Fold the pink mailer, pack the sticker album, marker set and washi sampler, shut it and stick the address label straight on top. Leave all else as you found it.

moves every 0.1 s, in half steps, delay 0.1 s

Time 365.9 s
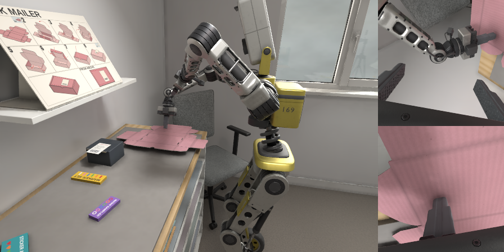C522 R466632573491591460597500477000e536551601 L492562553480549585440563450110e512503443

L577550539485558520500e500504555
L576562523479556519500e504504552
L572570508475552520500e506506552
L562576495469548521500e505508550
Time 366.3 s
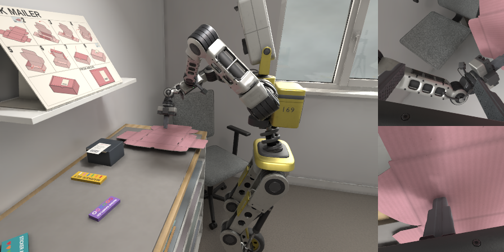C522 R466632573491591460597500477000e536551601 L509576559508562578415545473110e512504455

L550578484467546521500e507508549
L539578474465544521500e509508547
L525576466463540522500e511510545
L513570462463534522500e510510543
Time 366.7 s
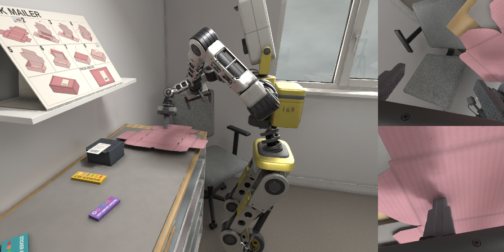C522 R466632573491591460597500477000e536551601 L518593554519582554404526494110e514506466

L502564461465530523500e512510539
L492556463467526523500e511510537
L487548464469524523500e511510533
L481538466471520524500e510508529
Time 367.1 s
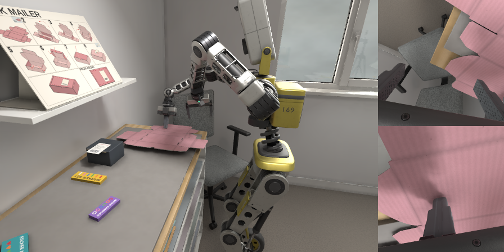C522 R466632573491591460597500477000e536551601 L517605545512595528401509510110e516508474

L479532471475516522500e510508527
L478524475479514519500e509508523
L479518479481512519500e509508521
L480514485484510516500e509506517
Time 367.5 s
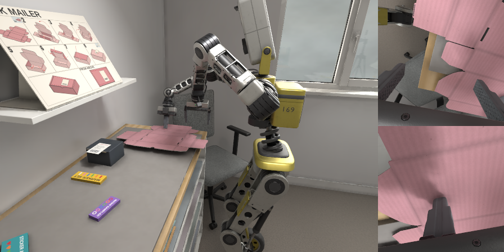C522 R466632573491591460597500477000e536551601 L512611539498599510402496521110e518510479

L482510488488508514500e506506513
L487508492491506509500
L491504495495504505500
hold
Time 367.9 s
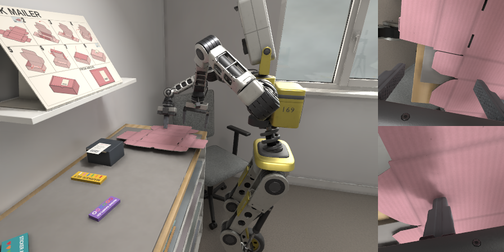C522 R466632573491591460597500477000e536551601 L509613537491600503404490526110e519511481

L498500500498500502500
L500502500
L500502500500500500500
L500500500
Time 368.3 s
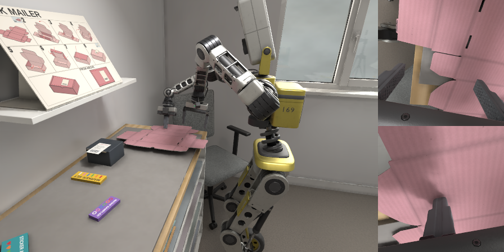C522 R466632573491591460597500477000e536551601 L509613537490599502404489526110e520511482

R495494491 L500510500504500497460
R485468468 L500530500510500497460
R471460442 L500544500514502496460
R459486425 L500548498516502496467
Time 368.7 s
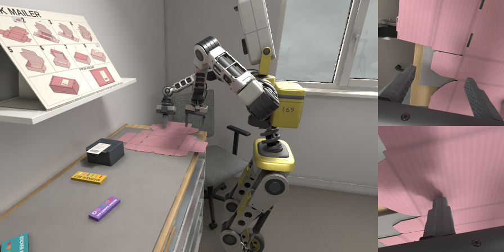C522 R462627566491591461597500477000e533549598 L509619537492599509404490526069e518513481

R462514435 L500546500516502496500
R481528466 L500538500514502496500
R495526495 L502524500512500496500
R500518502 L500510502
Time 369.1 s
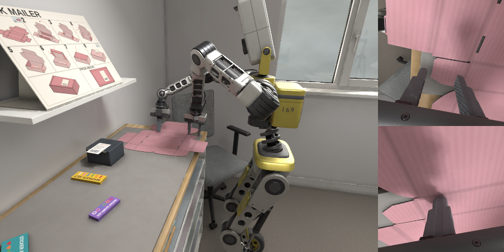C522 R457631557491591460597500478000e528552591 L509627537495598519404490526045e515517481

R500516502
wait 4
L496502501
hold
hold
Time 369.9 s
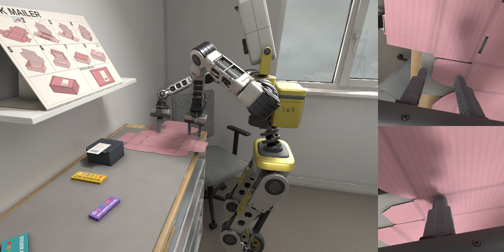C522 R457631557490591460597500477000e528553591 L509627537495598520404490526045e515517481

hold
R500518502 L494518503
R500522502 L488532504
L483524507
